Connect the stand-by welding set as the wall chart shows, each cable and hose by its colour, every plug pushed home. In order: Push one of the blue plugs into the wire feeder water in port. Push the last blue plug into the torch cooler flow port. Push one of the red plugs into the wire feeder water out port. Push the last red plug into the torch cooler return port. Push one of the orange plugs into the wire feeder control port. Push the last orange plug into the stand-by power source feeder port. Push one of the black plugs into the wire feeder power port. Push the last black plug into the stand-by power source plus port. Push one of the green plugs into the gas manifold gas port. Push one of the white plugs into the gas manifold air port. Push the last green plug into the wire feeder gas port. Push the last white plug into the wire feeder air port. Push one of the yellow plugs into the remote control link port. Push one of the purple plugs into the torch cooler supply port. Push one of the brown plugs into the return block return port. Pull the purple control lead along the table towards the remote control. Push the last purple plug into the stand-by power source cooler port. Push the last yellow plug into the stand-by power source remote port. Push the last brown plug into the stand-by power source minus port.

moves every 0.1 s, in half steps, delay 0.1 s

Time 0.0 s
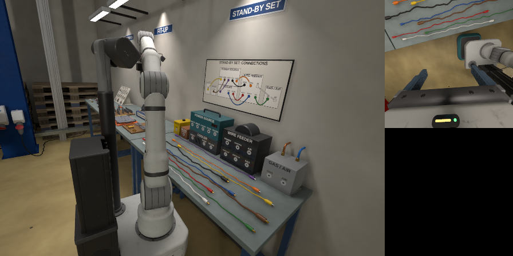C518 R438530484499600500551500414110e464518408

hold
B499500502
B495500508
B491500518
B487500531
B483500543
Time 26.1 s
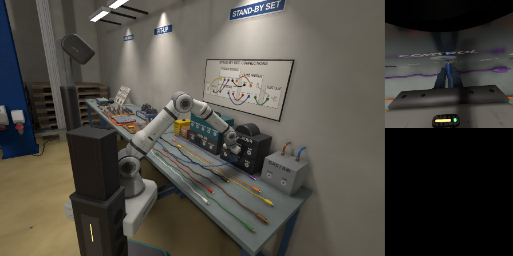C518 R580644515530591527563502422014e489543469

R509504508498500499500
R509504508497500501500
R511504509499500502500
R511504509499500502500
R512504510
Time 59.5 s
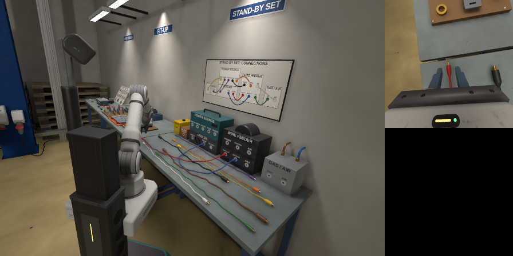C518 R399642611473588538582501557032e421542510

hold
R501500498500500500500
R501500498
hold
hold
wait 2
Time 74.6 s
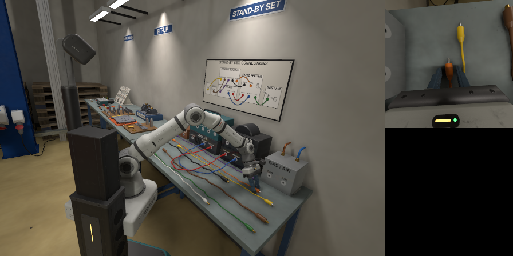C518 R598655453528589465422500437035e504555458

R500500500
R500500500500500500465
R500498500
hold
hold
hold
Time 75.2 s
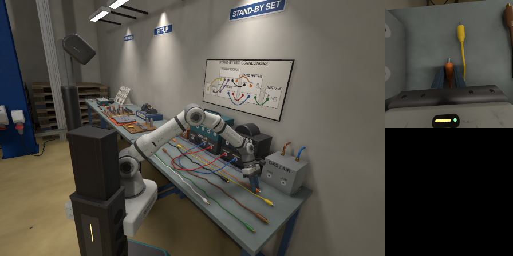C518 R598655453528589465422500437018e504555458

hold
R500496500
R498482499
R497464501500498500500
R493448507500486500500
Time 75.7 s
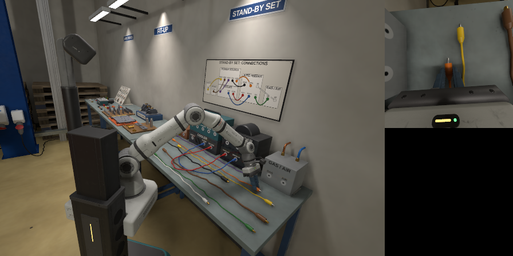C518 R598652453529589465422500437017e502553458

R488440514500474500500
R480440523500466500500
R473444530500464500500
R470452535500464500500
R470456538498462499500
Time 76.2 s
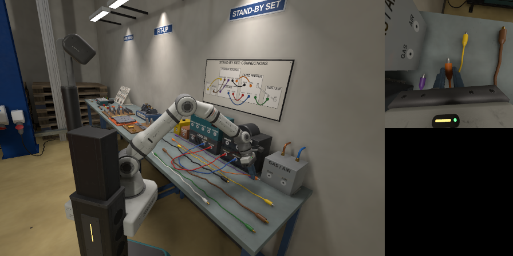C518 R593637460539589475445500417017e490541457

R469462540497462501500
R468466539499464502500
R469470540500464500500
R469472540500462500500
R468474541502462501500
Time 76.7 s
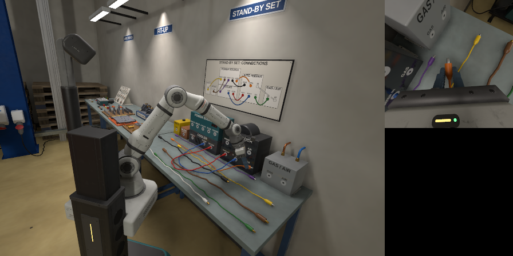C518 R584628470546588489477499403017e478532457

R469476544502462501500
R470480545500462500500
R471482548500464500500
R473484549500464500500
R473486552500462500500
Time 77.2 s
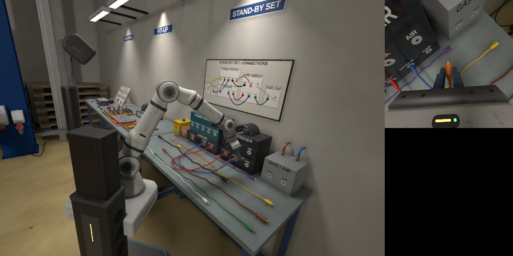C518 R576622483547588505512499401017e470527456

R477486554501462498500
R479490558502462501500
R482494560502462501500
R487498563500462500500
R496502564501464498500
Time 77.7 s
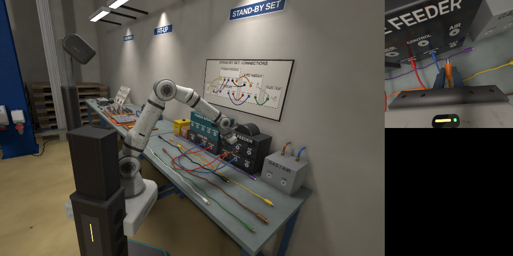C518 R571620500542588523549499413017e467527458

R505508561503468499500
R511512545502476501500
R512510529500484500500
R508506513
hold
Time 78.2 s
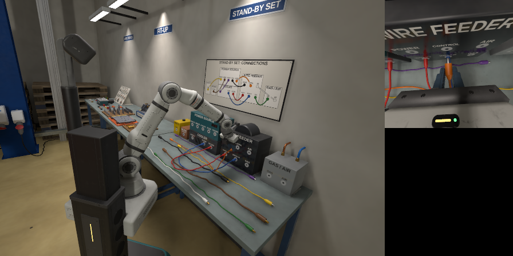C518 R573622509538587530562500422017e473530461

hold
hold
R502498501
R505498503
R508498505500498500500
R508498505
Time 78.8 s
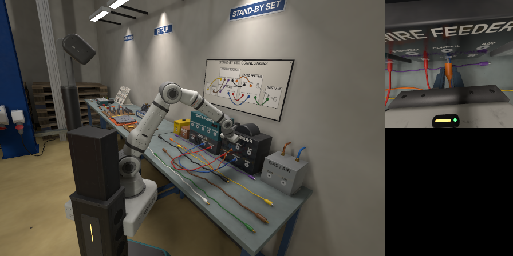C518 R574622510538587530562500422017e474530462

R508498505
R507498507
R507498507
R508498505
R508500505
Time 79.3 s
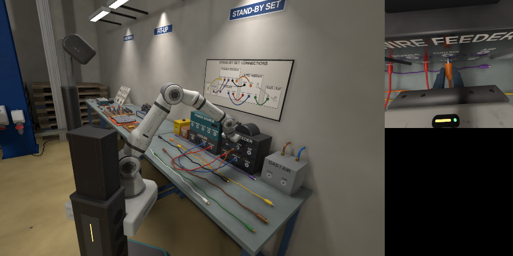C518 R576621512538587530563500422017e475532463

R507500507
R509498508
R509498508
R508500505
R510500507
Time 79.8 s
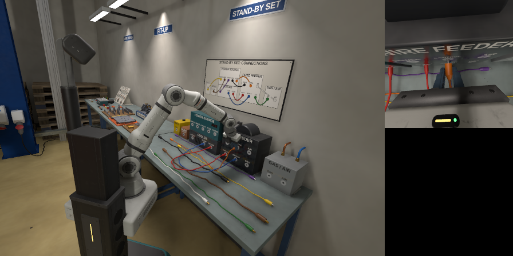C518 R578621513538588530563500422017e477533464

R512500508
R513500509
R513500509
R517502511
R518502512
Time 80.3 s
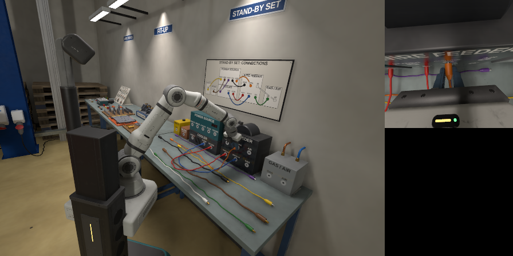C518 R580621515537588530563500422017e479534465

R517502511
R520502513
R523502515
R503504502501500498500
R506504502502500497500
